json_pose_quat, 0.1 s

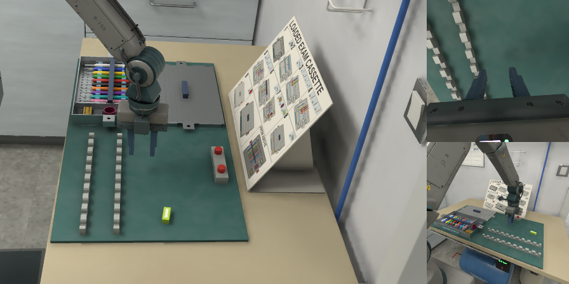R 543 -149 80, 0 0 -100, 99 -10 0, 38. Base. Camera 492 -1229 949, 16 78 -61, 99 -12 10
{"arm": {"position": [0.543, -0.149, 0.080], "rotation": [0.002, -0.742, -0.670, 0.000], "gripper": 0.038}, "base": [0.000, 0.000, 0.000]}

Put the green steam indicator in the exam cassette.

{"arm": {"position": [0.562, -0.202, 0.080], "rotation": [0.002, -0.751, -0.660, 0.000]}}
